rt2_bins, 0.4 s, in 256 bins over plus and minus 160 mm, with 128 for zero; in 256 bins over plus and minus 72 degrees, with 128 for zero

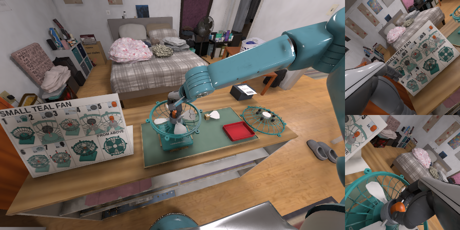R 508 -122 190, -1 -1 -100, 97 22 -1, 19, tips 16 30 124, 24 64 125, 6 64 125. L 300 427 317, 0 0 -100, -100 0 0, 96, tips 15 12 123, 21 -106 124, 4 -106 125. Base. Head -14 46. Camera 160 -20 548, 68 -17 -72, -25 -97 0

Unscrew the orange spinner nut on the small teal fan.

0 128 127 128 129 128 182 244 127 128 129 128 128 128 128 128 128 128 128 128 128 128 128 0 128 128 128 128 128 128 128 128 128 128 128 128 128 128
